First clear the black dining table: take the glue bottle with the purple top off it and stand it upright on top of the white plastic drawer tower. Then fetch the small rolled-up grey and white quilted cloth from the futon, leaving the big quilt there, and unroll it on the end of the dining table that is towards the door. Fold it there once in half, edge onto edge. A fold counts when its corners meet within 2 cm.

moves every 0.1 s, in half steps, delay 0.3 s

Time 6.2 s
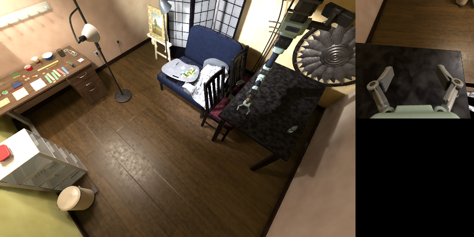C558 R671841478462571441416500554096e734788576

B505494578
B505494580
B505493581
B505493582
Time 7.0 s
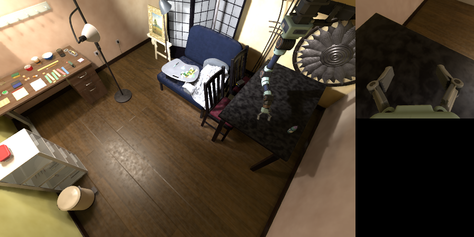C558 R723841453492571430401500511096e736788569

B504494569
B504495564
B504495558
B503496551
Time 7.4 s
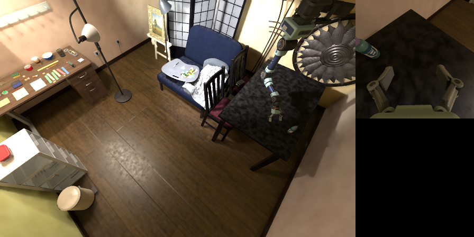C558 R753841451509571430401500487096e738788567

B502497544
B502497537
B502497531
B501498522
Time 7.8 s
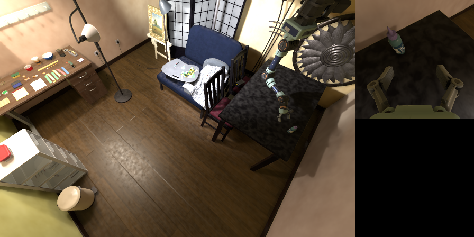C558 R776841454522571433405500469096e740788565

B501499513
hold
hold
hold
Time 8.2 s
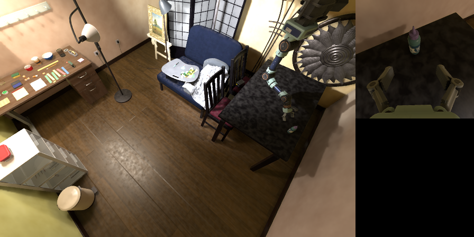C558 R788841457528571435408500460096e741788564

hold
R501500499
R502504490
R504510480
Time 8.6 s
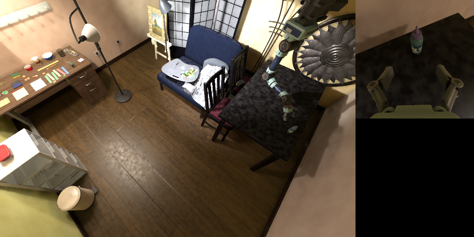C558 R789841457529571436409500459096e741788564

R506516468500502500500
R508520461
R506518462500502500500
R504512475
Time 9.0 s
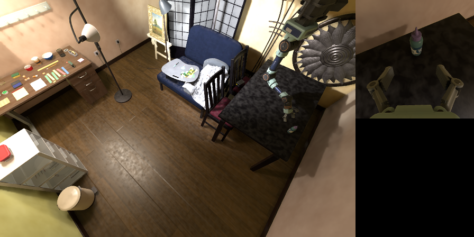C558 R789843454529571435409500460096e742788562

R502506487500502500500
hold
hold
hold
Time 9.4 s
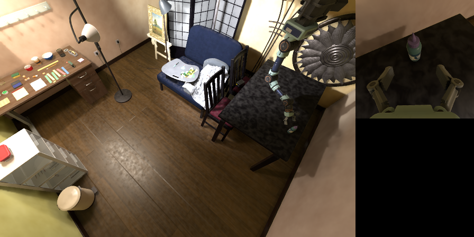C558 R791846447528571435408500461096e745788554

R505508487500500500496
R510516475500500500489
R516520461
R519526453500500500492
R522528447
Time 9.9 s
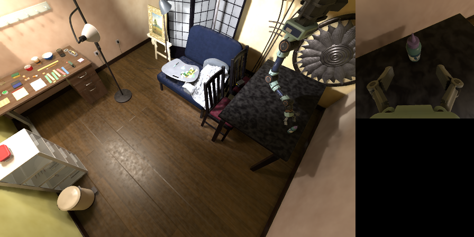C558 R791847446528571435408500461094e746788552

R521528451501500501494
R516522461
R513516469500500500500
R505510485
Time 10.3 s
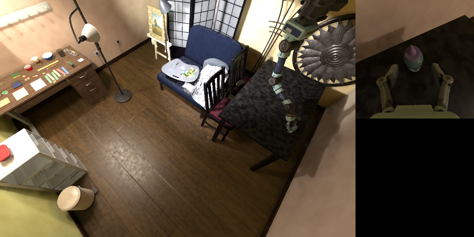C558 R795853436528570435408500461078e751785540

R502502496
hold
R500500500500500500461
hold
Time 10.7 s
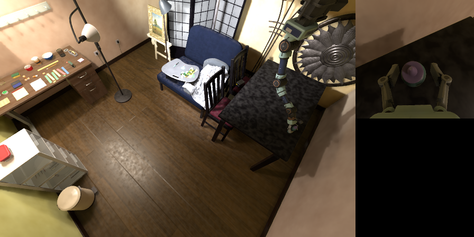C558 R798856429528571435408500461074e756781530

R500500500
hold
hold
hold
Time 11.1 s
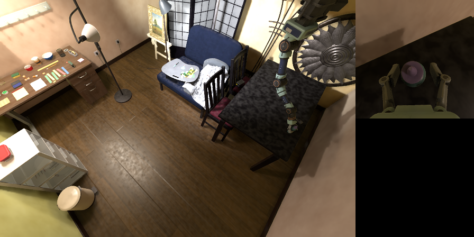C558 R798857430527571435408500461067e756780530

hold
hold
R500486500500500500494
R500470503
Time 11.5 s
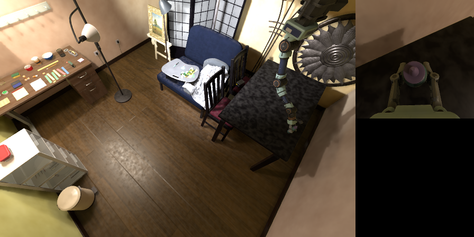C558 R798856430527571435408500461040e756780530

R495460515
R487462531
R479474549
R476486557
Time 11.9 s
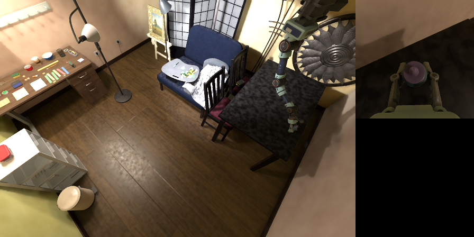C558 R798852430527571435408500461040e755781532

R479496551
R486498535
R492498518
hold
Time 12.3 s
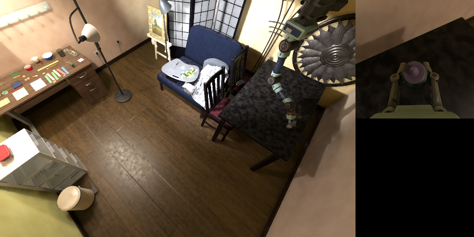C558 R793847441527571435408500461040e749786545

hold
hold
hold
B499499498
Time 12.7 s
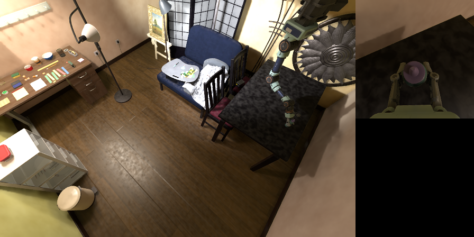C558 R792847444527571435408500461040e747787551

B494498492
B487495482
B480492472
B474489464
B469488456
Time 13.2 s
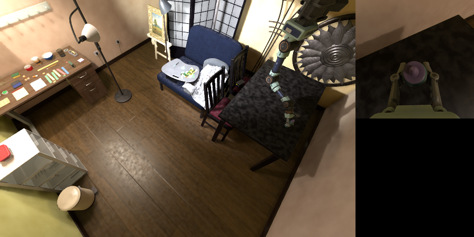C558 R789847443526571434407500463040e746787550

B463486448
B458484441
B453483435
B449482430
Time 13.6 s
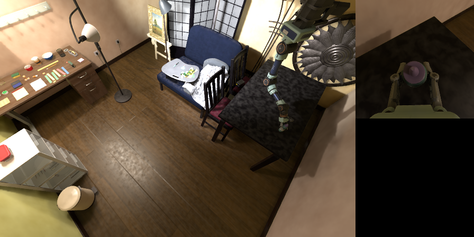C558 R765847428519571432403500474040e737787541

B447481427
B445480423
B443480420
B442480420
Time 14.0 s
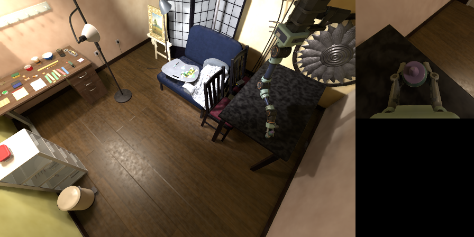C558 R721847411505571429400500494040e717787528

B442480419
B442480420
B444480423
B448481427
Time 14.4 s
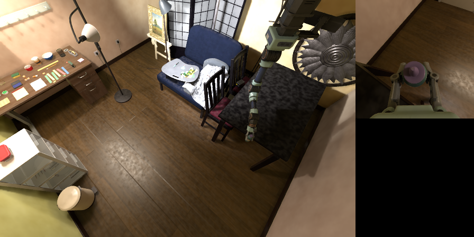C558 R665847402487571430402500518040e689787517

B452482432
B455484437
B459485443
B464486450
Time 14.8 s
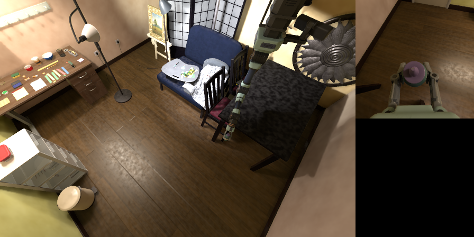C558 R610847407472571435409500540040e660787513

B470488458
B476490465
B482493475
B489496484
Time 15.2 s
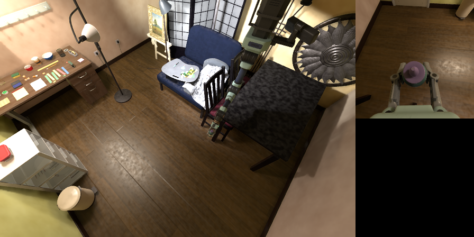C558 R573847418461571441417500555040e639787514

B496498493
B499498499
B499496500
B497492498
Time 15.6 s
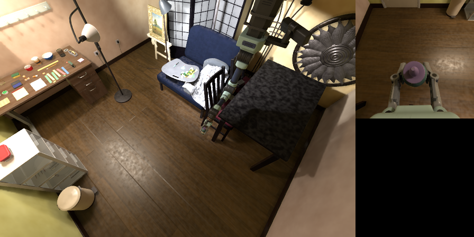C558 R558847425457571444421500561040e629787516

B496489497
B495486497
B494483496
B493479494
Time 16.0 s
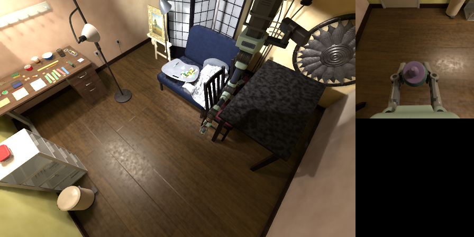C558 R556847424457571444421500561040e627787515

B491476493
B490473493
B489470493
B489468492
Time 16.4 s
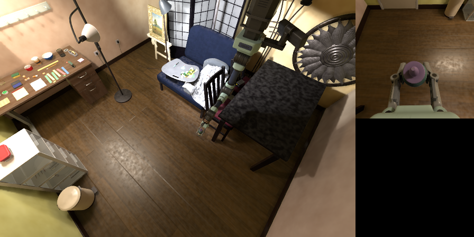C558 R548847420456571445422500562040e621787511

B488465491
B486462490
B485459490
B484457489
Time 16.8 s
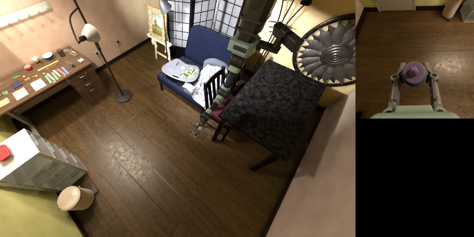C558 R534847414455571446423500564040e609787504

B484454488
B483452488
B482449487
B481447486
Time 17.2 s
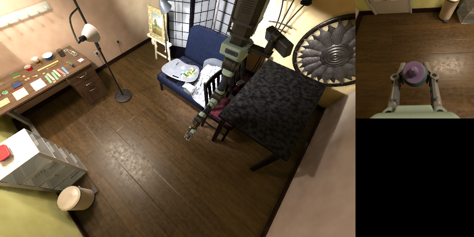C558 R514847406453571447425500567040e593787494

B480445486
B479442486
B478441485
B478439484
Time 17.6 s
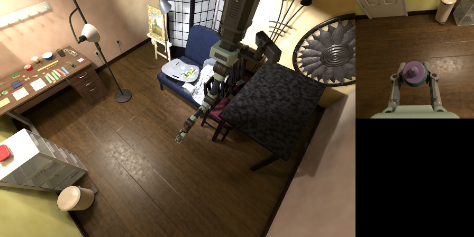C558 R490847397451571449428500570040e573787482

B477438484
B476436484
B476436483
B476434483
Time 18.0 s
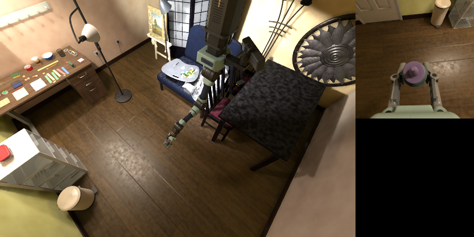C558 R462847388449571451431500573040e549787469

B476432483
B475431483
B475432482
B475431482
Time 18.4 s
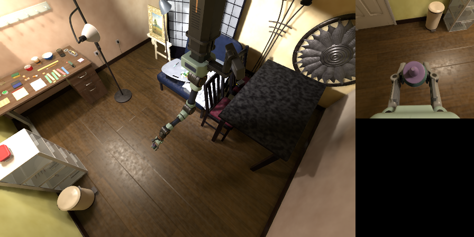C558 R429847380446571454435500576040e521787456

B474430482
B473428482
B473427481
B474429482
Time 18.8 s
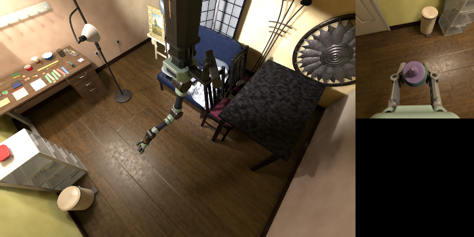C558 R395847373444571457439500580040e490787444

B474428482
B474429482
B474429481
B474428481
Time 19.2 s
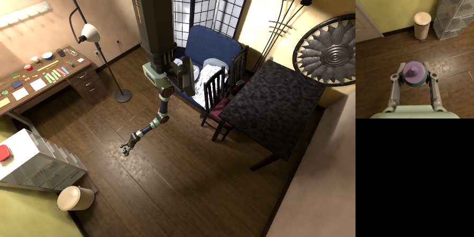C558 R359847368441571460444500583040e458787434

B474429482
B474430483
B474431482
B475432482
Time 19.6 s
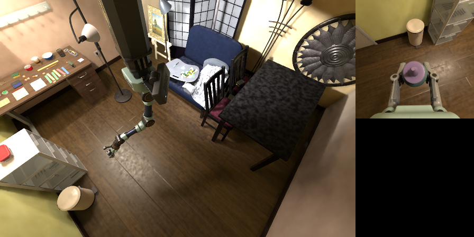C558 R323847365439571464449500586040e426787425

B477435483
B477435484
B477437484
B477438484
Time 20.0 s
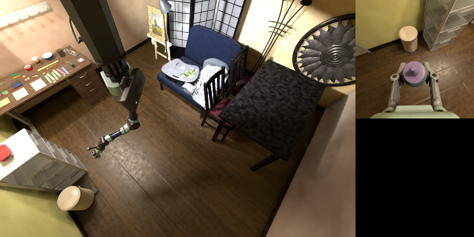C558 R289847364438571467453500589040e394787418

B478440485
B478441485
B479442485
B480445486
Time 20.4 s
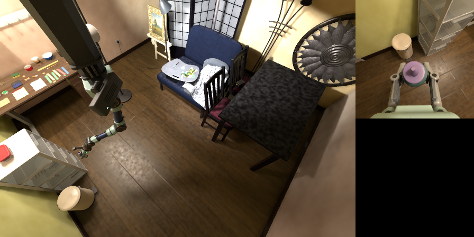C558 R257847364436571470458500591040e365787413

B481448487
B482449487
B483453488
B484454488
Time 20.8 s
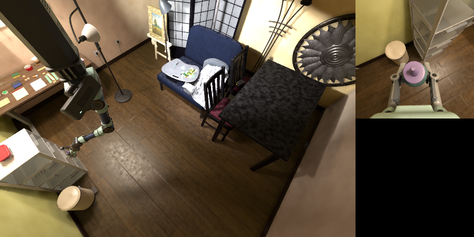C558 R229847366435571473462500592040e338787410

B484457489
B486460490
B486462490
B488465491
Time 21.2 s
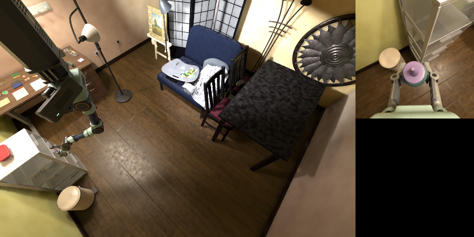C558 R205847369434571475465500594040e316787409

B489468492
B490471493
B490474493
B492477494
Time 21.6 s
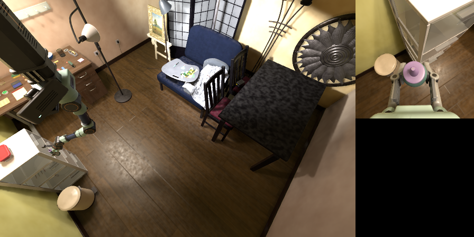C558 R187847371433571477468500595040e298787408

B493481495
B494484496
B495487497
B497490498
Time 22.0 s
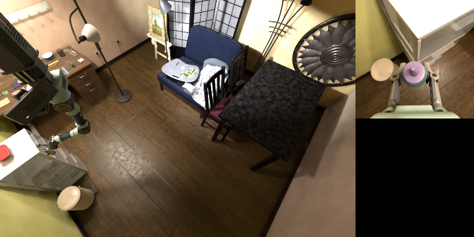C558 R174847373433571479470500595040e286787408

B498493498
hold
hold
hold
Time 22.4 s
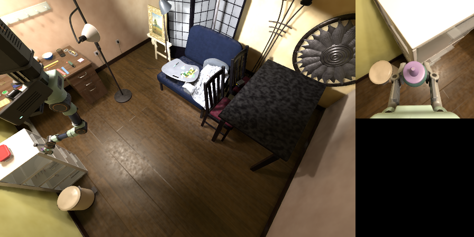C558 R168847374432571479471500596040e279787408

hold
hold
R500482500
R500460500
R500434500
